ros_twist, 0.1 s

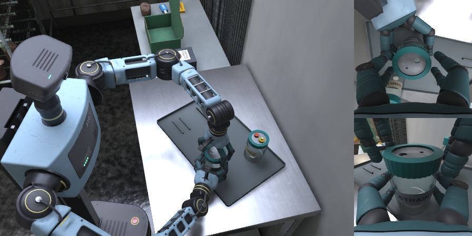R 524 126 64, 24 96 -17, 97 -25 -1, 69, tips 19 -42 130, 19 43 131, -19 44 131, -19 -42 131. L 522 126 123, 0 -1 -100, -80 60 -1, 81, tips 19 48 131, 19 -49 131, -19 -49 131, -19 48 131. Base. Camera 482 -522 1118, -9 62 -78, 99 13 -1

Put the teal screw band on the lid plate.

right_twist: {linear: {x: 0.000, y: 0.000, z: 0.000}, angular: {x: 0.00, y: 0.00, z: 0.00}}
right_gripper: {position: 0.055}
right_thumb: {thumb_x: 0.000, thumb_y: 0.000, thumb_z: 0.000}
right_index: {index_x: 0.000, index_y: 0.000, index_z: 0.000}
right_middle: {middle_x: 0.000, middle_y: 0.000, middle_z: 0.000}
right_ring: {ring_x: 0.000, ring_y: 0.000, ring_z: 0.000}
left_twist: {linear: {x: 0.000, y: 0.000, z: 0.000}, angular: {x: -0.01, y: 0.05, z: 1.35}}
left_gripper: {position: 0.080}
left_thumb: {thumb_x: 0.000, thumb_y: 0.000, thumb_z: 0.000}
left_index: {index_x: 0.000, index_y: 0.000, index_z: 0.000}
left_middle: {middle_x: 0.000, middle_y: 0.000, middle_z: 0.000}
left_ring: {ring_x: 0.000, ring_y: 0.000, ring_z: 0.000}
cmd_vel: {linear: {x: 0.000, y: 0.000}, angular: {z: 0.00}}
